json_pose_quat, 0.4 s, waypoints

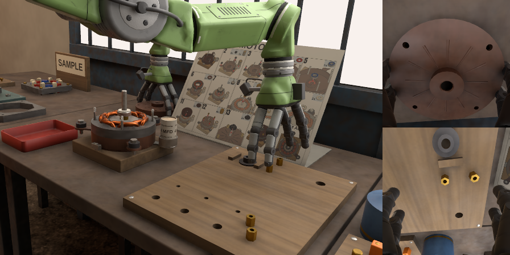R 584 -248 55, 4 -17 -99, 97 22 0, 126, tips 19 -73 147, 18 74 147, -18 74 147, -18 -74 147. L 623 340 -7, 0 0 -100, -20 98 0, 126, tips 19 78 143, 18 -77 144, -18 -77 144, -18 79 143. Base. Camera 40 -710 307, 54 78 -30, 83 -55 6
{"right": {"position": [0.584, -0.248, 0.055], "rotation": [0.068, 0.620, 0.779, -0.052], "gripper": 0.126, "thumb": [0.019, -0.073, 0.147], "index": [0.018, 0.074, 0.147], "middle": [-0.018, 0.074, 0.147], "ring": [-0.018, -0.074, 0.147]}, "left": {"position": [0.623, 0.340, -0.007], "rotation": [0.001, 0.101, -0.995, -0.002], "gripper": 0.126, "thumb": [0.019, 0.078, 0.143], "index": [0.018, -0.077, 0.144], "middle": [-0.018, -0.077, 0.144], "ring": [-0.018, 0.079, 0.143]}, "base": [0.000, 0.000, 0.000]}

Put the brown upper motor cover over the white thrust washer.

{"right": {"gripper": 0.098, "thumb": [0.019, -0.057, 0.146], "index": [0.018, 0.055, 0.147], "middle": [-0.018, 0.055, 0.147], "ring": [-0.018, -0.055, 0.147]}, "left": {"position": [0.622, 0.341, 0.047], "rotation": [0.000, 0.101, -0.995, -0.001], "gripper": 0.124, "thumb": [0.019, 0.050, 0.150], "index": [0.018, -0.032, 0.151], "middle": [-0.018, -0.032, 0.151], "ring": [-0.018, 0.031, 0.151]}}
